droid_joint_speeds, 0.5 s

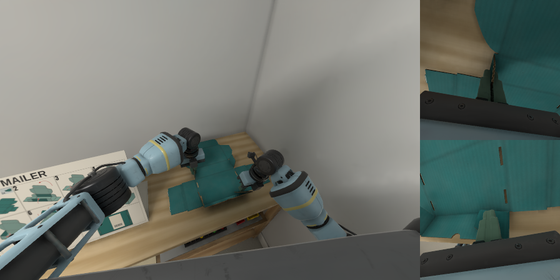R joints 31 24 -23 109 43 -100 20, 424 -182 42, 9 29 -95, 26 -93 -26, 0. L joints 77 2 -74 52 63 -87 60, 539 28 33, -7 -1 -100, 22 -98 -1, 2. Torso joints 488. Base. Head -6 43. Camera 134 -9 617, 73 -8 -68, -11 -99 0

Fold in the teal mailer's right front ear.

[0.23, 0.05, -0.02, 0.00, 0.04, -0.16, 0.05, 1.00, 0.00, 0.01, 0.00, 0.03, -0.01, 0.01, 0.02, 1.00, 0.000, 0.000, 0.000, 0.000, 0.00, 0.00]
